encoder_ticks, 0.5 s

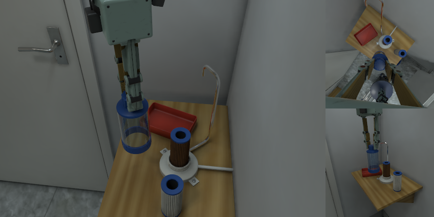R joints -40 37 85 0 58 -167, 681 551 298, 1 0 -100, 47 -88 1, 43. Torso joints 143. Camera 812 83 711, -9 72 -69, 99 12 0
1588,2467,3013,2043,2707,143,43,143

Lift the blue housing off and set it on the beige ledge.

1590,2521,3067,2047,2603,138,31,143
